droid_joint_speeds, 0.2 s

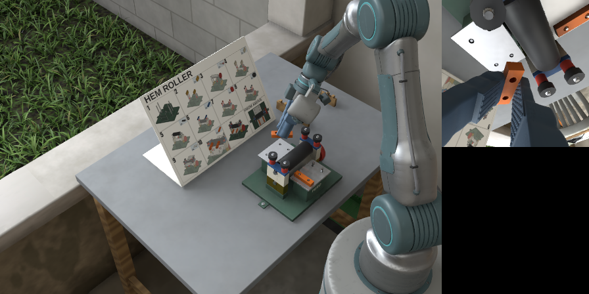R joints 25 29 112 34 57 -94, 492 -84 175, 2 51 -86, -73 60 34, 14. Torso joints 193. Base. Camera -242 669 1189, 56 -41 -72, -61 -79 -3

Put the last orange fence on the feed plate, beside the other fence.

[0.37, -0.69, 0.92, 0.65, -0.63, 0.57, 1.00, 0.000, 0.000, 0.000, 0.00]
